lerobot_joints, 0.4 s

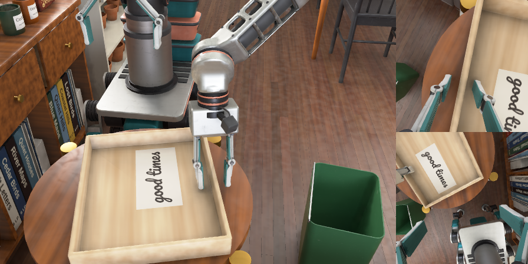R joints 124 1 -93 92 -106 106 -124, 490 69 275, 0 0 -100, 0 -100 0, 144. L joints -58 143 45 102 96 -58 99, 635 295 34, 21 6 -98, 27 -96 0, 48. Torso joints 164. Camera 1276 347 648, -79 -11 -60, -14 99 0
{"right_j1.pos": 124.4, "right_j2.pos": 1.4, "right_j3.pos": -92.7, "right_j4.pos": 91.7, "right_j5.pos": -105.8, "right_j6.pos": 105.7, "right_j7.pos": -124.0, "right_grip.pos": 100, "left_j1.pos": -58.5, "left_j2.pos": 143.0, "left_j3.pos": 44.8, "left_j4.pos": 101.5, "left_j5.pos": 95.8, "left_j6.pos": -58.4, "left_j7.pos": 98.8, "left_grip.pos": 33, "t1.pos": 163.8}

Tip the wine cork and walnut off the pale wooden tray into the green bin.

{"right_j1.pos": 124.0, "right_j2.pos": 1.4, "right_j3.pos": -92.9, "right_j4.pos": 91.7, "right_j5.pos": -105.8, "right_j6.pos": 105.6, "right_j7.pos": -124.0, "right_grip.pos": 100, "left_j1.pos": -56.6, "left_j2.pos": 141.9, "left_j3.pos": 45.7, "left_j4.pos": 103.0, "left_j5.pos": 98.0, "left_j6.pos": -60.7, "left_j7.pos": 98.6, "left_grip.pos": 33, "t1.pos": 165.4}
